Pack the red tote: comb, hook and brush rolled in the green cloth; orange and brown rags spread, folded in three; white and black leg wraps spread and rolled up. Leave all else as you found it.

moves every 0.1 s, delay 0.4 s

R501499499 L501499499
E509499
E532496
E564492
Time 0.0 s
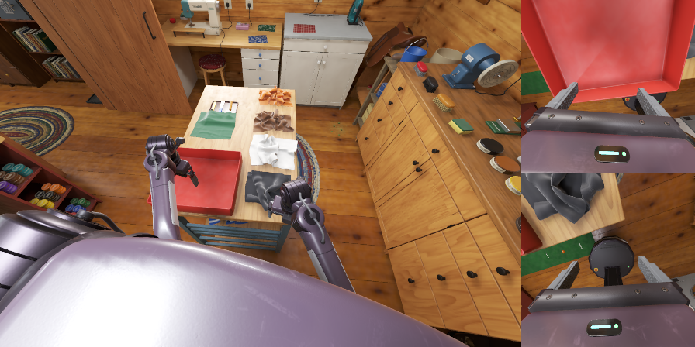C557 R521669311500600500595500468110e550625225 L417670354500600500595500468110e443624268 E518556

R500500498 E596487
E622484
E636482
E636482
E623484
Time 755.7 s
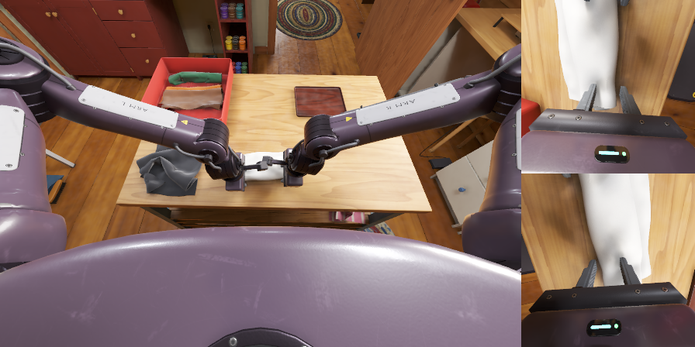C563 R518649329486594532502468595039e590543310 L483649325514594531499531405040e410545314 E500563

R501505497 L500505497499500500496
R501506497498500500496 L500505497
R501506496 L499506496498500500496
R501506496499500499496
R501507496 L499506496498500500496
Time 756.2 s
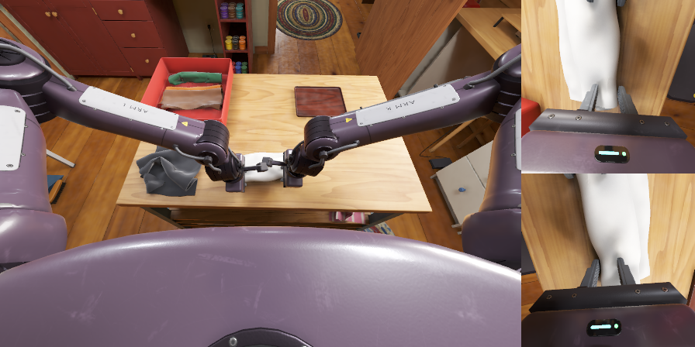C563 R518649328486594532502468595033e590543310 L483649324514594532499532405033e410545314 E500563

R500507496498499500496 L499507496
L499507497498501501496
R501507497497500500496
L499507498498500500496
R501507498498500499496
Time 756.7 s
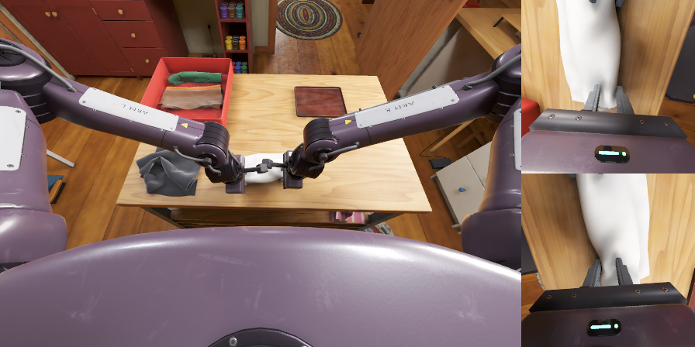C563 R518649327486593533501467594025e590543310 L483649323514594532499533405028e410546314 E500563

hold
R501507498498500500496
L499507498497500501496
R501507498497500500496
hold
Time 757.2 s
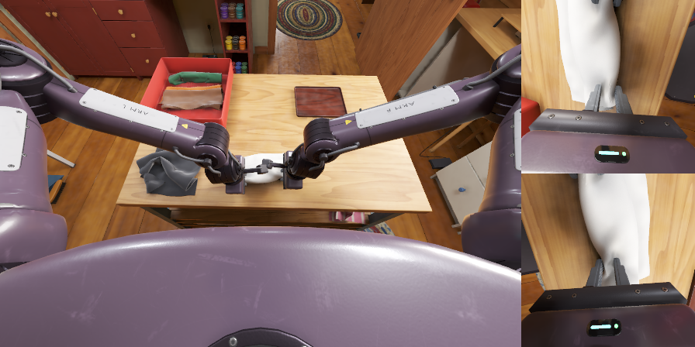C563 R518649327486593533501467594020e589543310 L483649323514593533499533406025e410546314 E500563

R501507499498500499496
L499507498498501500496
R501508498498500500500
L499507498498500500506
R501507498498500500496
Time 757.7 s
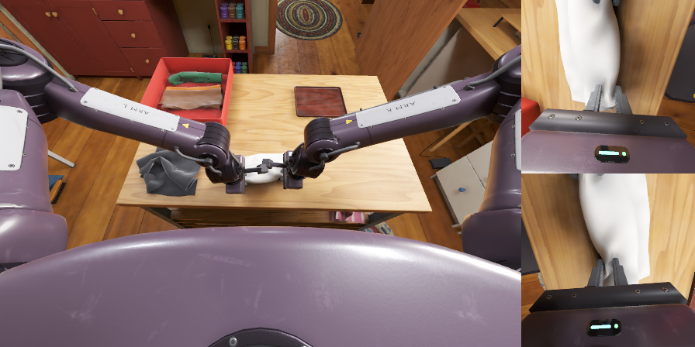C563 R517649327486594533502467594015e590543310 L483649323514594532499532405024e410546314 E500563

L499507498498500500506
R501507494497500500500 L499506495497500500500
R501506487496500500500 L499506490496500501500
R501505482495500499496 L499505487495500501506e504496501
R501504480 L499504485
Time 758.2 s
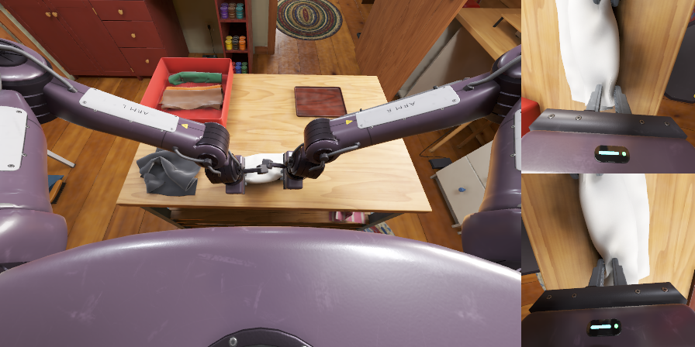C563 R517649327486593533502467594014e590543310 L483649323514593532499533406021e410546314 E500563

R500504480496500500506 L499504485496501500506
R501504481496500500500 L499503486496500500500
R501503482496500500506 L499503487495500500506
R500502482496499500500e498498501 L499503487
R500500485492500500506e499495500 L499500488493500500506
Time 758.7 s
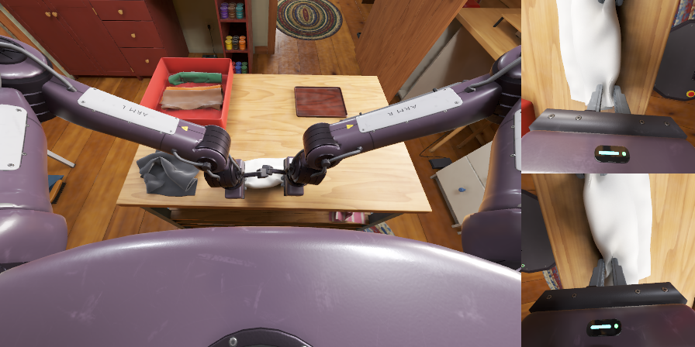C563 R517649319486595529502471596012e590544310 L483648317514595529499529404019e410545314 E500563

R500497488488500500500e502492498 L500497489488500501500
R500496495486500500506 L499496495486500501506
R501495501486500500500 L500495501486500500500
R501494504487500500506 L500495504487500500506
R500494504488500500500 L500494504488500500500
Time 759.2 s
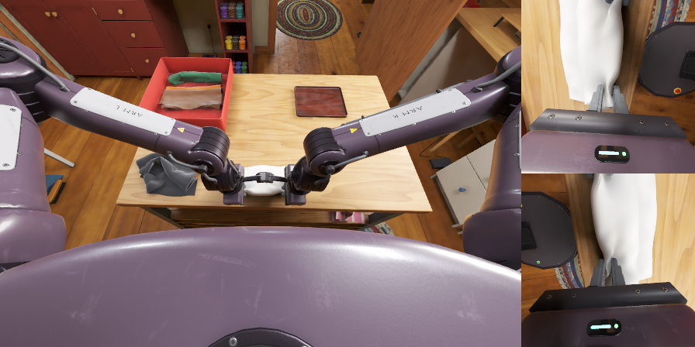C563 R518647310486597518502482598011e591542309 L483647311514597518499518402016e409544313 E500563

R499494504488500500506 L500493504488500500506
R499493505488500500500 L500493505487500500500
R500495506487500500500 L500496507487500500506
R500498508486500500500 L500498509487500500500
R500499510486500500500 L500499510486500500500
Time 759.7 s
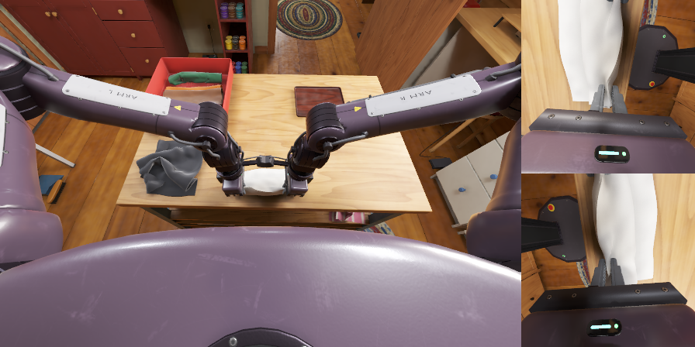C563 R518643311485599494501506600009e592540308 L483642311513599494499494400012e408542312 E500563

R500499511486500500500 L501499510486500500500e510497504
R500498511486500500500 L500499510486500500500
R500498510486500499500 L500498510487500500500
R500501511486500500506 L500501511486500500500
R500505514485499500500e476503509 L499504514484500501500
